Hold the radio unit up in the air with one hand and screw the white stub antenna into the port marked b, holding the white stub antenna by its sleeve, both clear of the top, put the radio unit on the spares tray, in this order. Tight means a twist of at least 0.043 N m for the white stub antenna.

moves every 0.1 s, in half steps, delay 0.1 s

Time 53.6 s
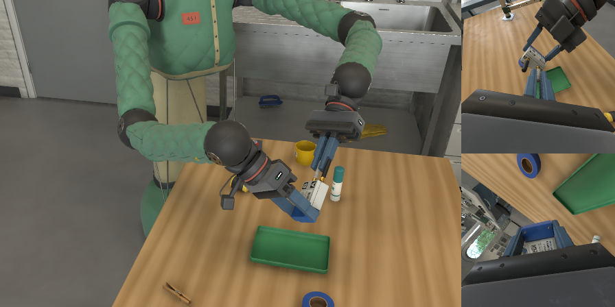C533 R539652424572566480464561570054e435661534 L546638445462558428441544567007e598614608

L502496503456568417500e478516488
L502496503455568415500
L500494504455568415500
L500494504455568415500
L502494503455568415500e477512484
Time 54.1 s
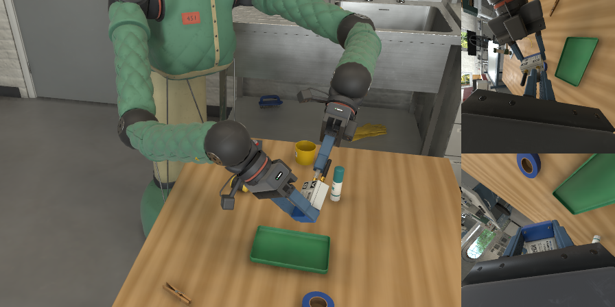C533 R539652424572566480464561571054e435661534 L546638445461558429522581554007e598616608

L502496503456566417500
L502494503455566415500
L500494504456566417500
L500494504455568415500e479510485
L500494504455568415500
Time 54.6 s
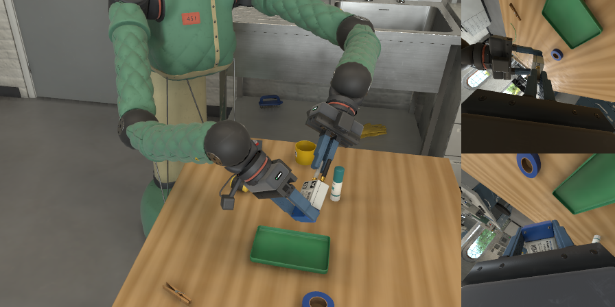C533 R539652424572566480464561571054e435661534 L546638445461558429591539483007e598617608

L500494504455568415500
L500494504455568415500e479510485
L502496503455568415500
L502494503455568415500
L500494504456566417500
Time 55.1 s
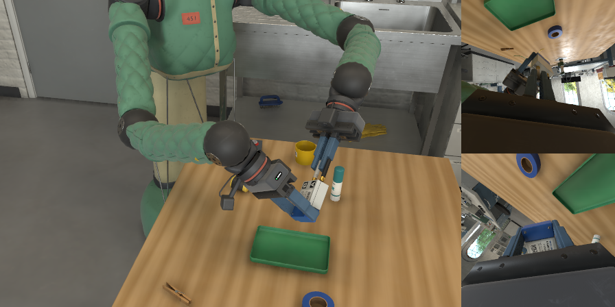C533 R539652424572566480464561571054e435661534 L546638445461558429561458433007e598617608

L500494504455568415500e479508485
L500494504455568415500
L500494504455566415500
L500496504455564419500
L500494504461558428500e481510489
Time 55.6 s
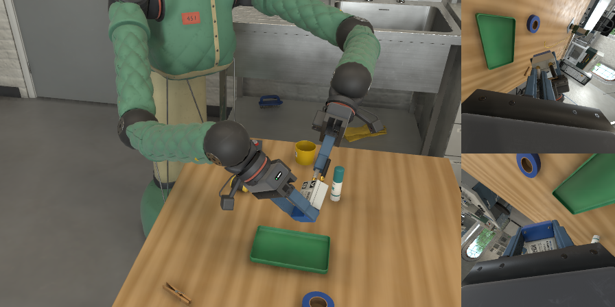C533 R539652424572566480463561570054e435661534 L546638445461558428471419449007e598618608

L500494504467550438500
L500494504472542446500
L500494504481530463500
L500494504488514482500
hold
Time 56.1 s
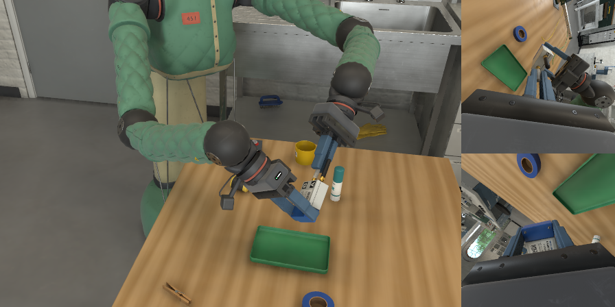C533 R539652424572566480464561571054e435661534 L546638445462558428430431482007e598618608

L502496506499500498500
hold
L500494504500500500513
hold
hold
hold
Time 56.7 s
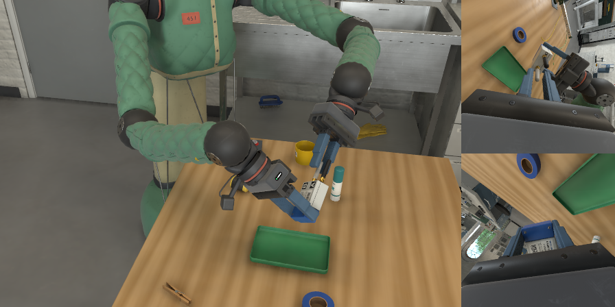C533 R539652424572566480463561570054e435661534 L546638445462558428430431482020e598618608

L502494506
L503490512
L509484521
L515474531
L521466539e518492512
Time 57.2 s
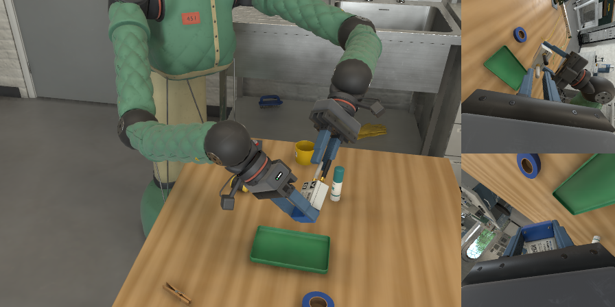C533 R539652424572566480463561570054e435661534 L548636448462558428429431482020e601617610

L521462544
L518468539
L513478527
L509484518
hold
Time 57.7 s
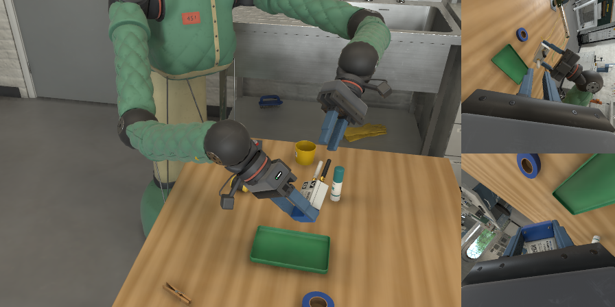C533 R539652424572566480463561570054e435661534 L552629455462558428429431482020e608614616

hold
hold
R491496513503500501500 L507492510
R479502523505502504500 L513488520
R467508533513510513500 L523482533
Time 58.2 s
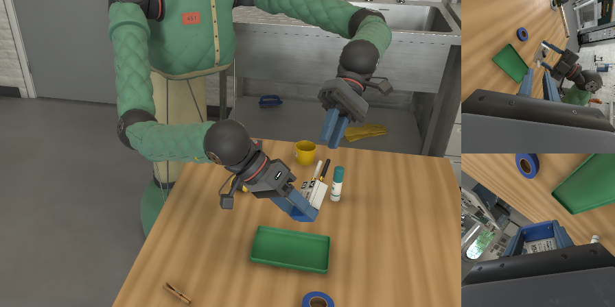C533 R537653426571568481463559572054e434663535 L553629457462558428429431482020e610614618

R461512539521516522500 L532478541
R462516541531524533500 L533476543
R466520539535532539500 L529480538e515504516
R471520533535536544500 L520486527e507500507
R472522527532540546500 L512490518e500504500
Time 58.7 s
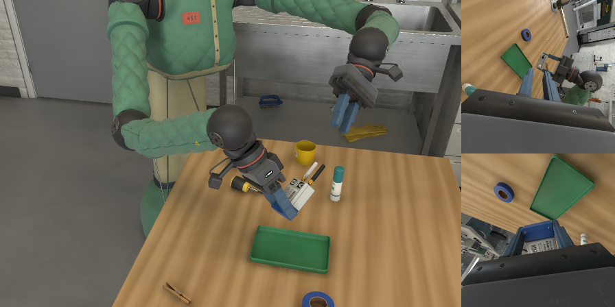C533 R528658435545588487470529591054e432660533 L560624466462558428429431482020e618612626

R477522524529542548500 L504494509
R481524522526542548500
R483526521523544550500
R483530521518544550500
R487534520513540549500
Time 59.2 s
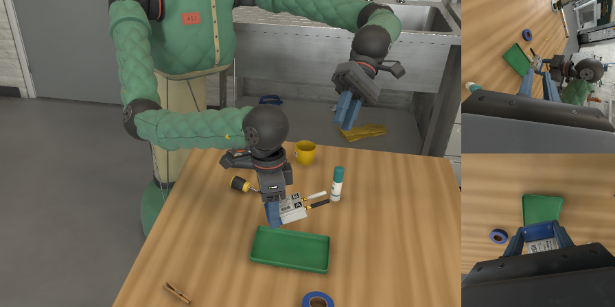C533 R523666439501600499501501600054e443650532 L561624466462558428429431482020e619612626

R488538518508536542500
R490542514505528533500
R490544511501518523500
R495538508500510512500
R499526506
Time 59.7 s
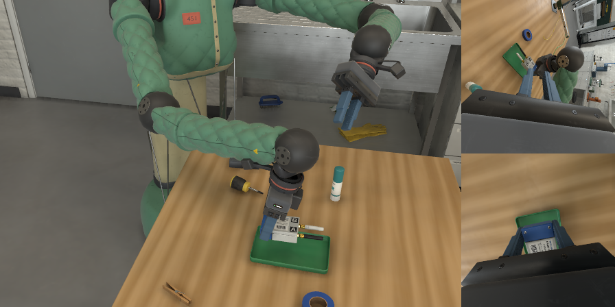C533 R521677442476597506523500597054e451648533 L561624467462558428430431482020e619612626

R498510504500500500500
hold
R499496503
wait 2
L499498503
hold
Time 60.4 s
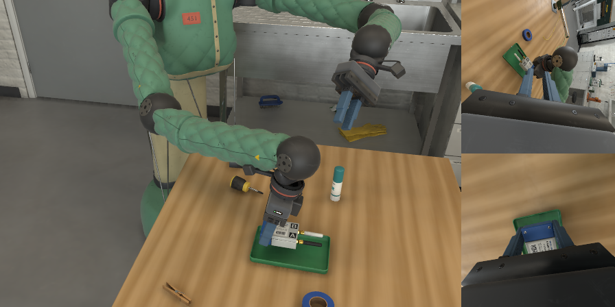C533 R521679442476597506523500597054e452648534 L561624467462558428430431482020e619612627

hold
hold
L497496502
hold
hold
hold
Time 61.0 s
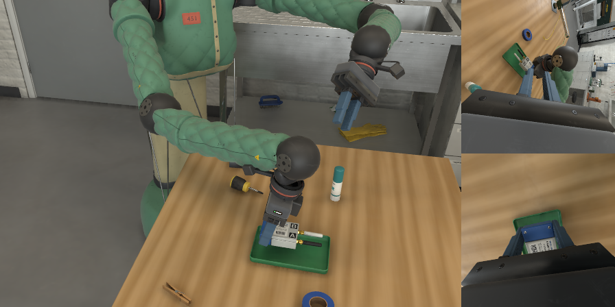C533 R521679442476597506523500597054e452649533 L561624466462558428429431482020e618612626

R497498502
R492502503
R491510504
R491514504
R494516502
R497516502498502501500e521484503
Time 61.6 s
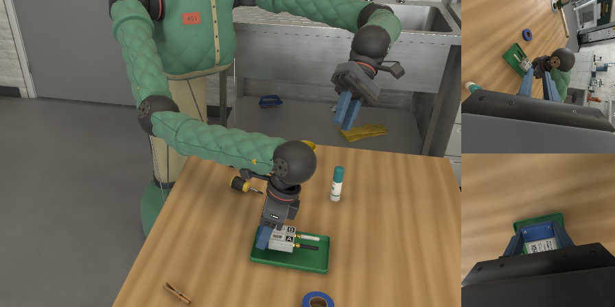C533 R519683441476597506523500597054e450651534 L561624466462558428429431482020e618612626

R498514504e520484501
R498512504
R499508503
hold
hold
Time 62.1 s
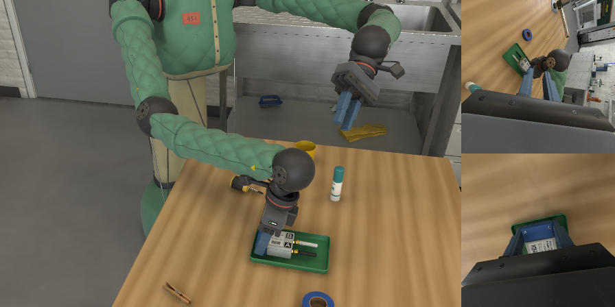C533 R519686441475597506524500597054e449651534 L561624466462558428429431482020e618612626

R500498504
hold
hold
R498498504500500500515
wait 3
R500490504 L499496503
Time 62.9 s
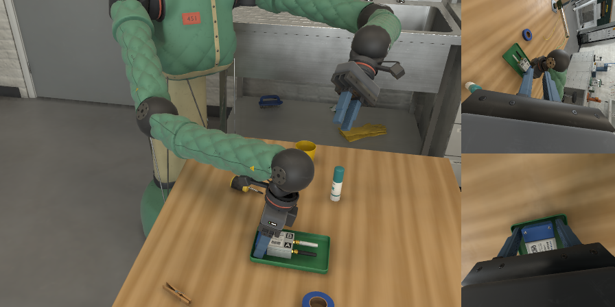C533 R519687441476597506524500597069e449652534 L561624466462558428430431482020e618612626

R500476504
R502452503
R506422501e527438490
R510402501e517408479
R510394501e513392475
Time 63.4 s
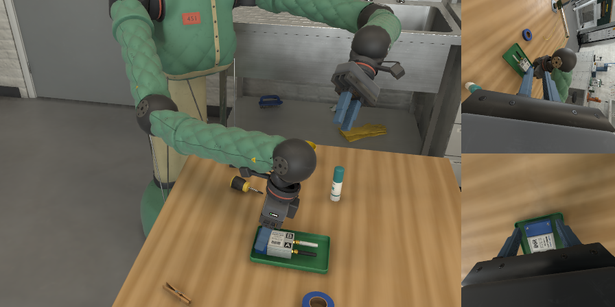C533 R520676441475597506524500597069e448643531 L561624466462558428430431482020e618612626

R507412500e518404484
R507436500e529426493
R506466501e533452500
R504486502
hold
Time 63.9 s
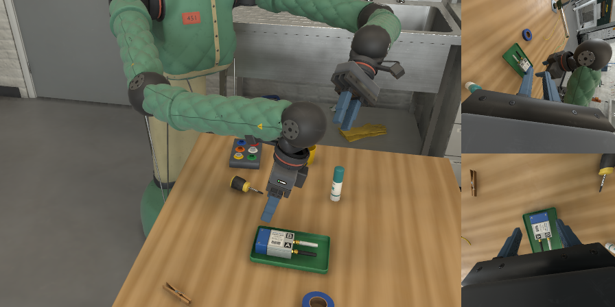C533 R522660441475597506524500597069e447630527 L561624466462558428429431482020e618612626

R499496506
hold
hold
hold
hold
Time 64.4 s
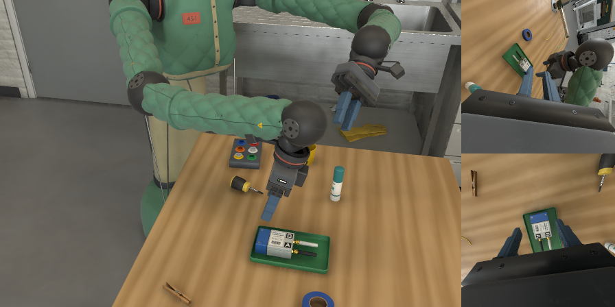C533 R522659441475597506524500597069e447630527 L561624466462558428429431482020e618612626

hold
hold
hold
hold
hold
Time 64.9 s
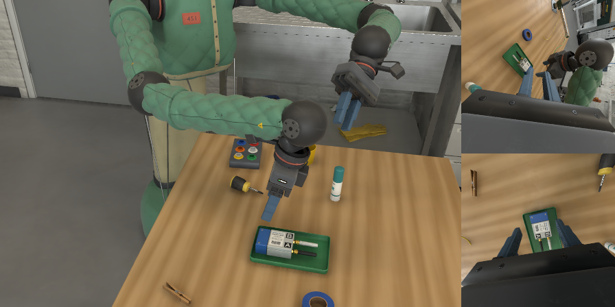C533 R522659441475597506524500597069e447630527 L561624466462558428429431482020e618612626

hold
hold
hold
hold
hold
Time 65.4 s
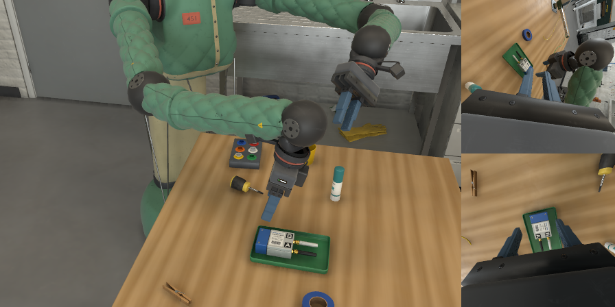C533 R522659441475597506524500597069e447630527 L561624466462558428429431482020e618612626

done
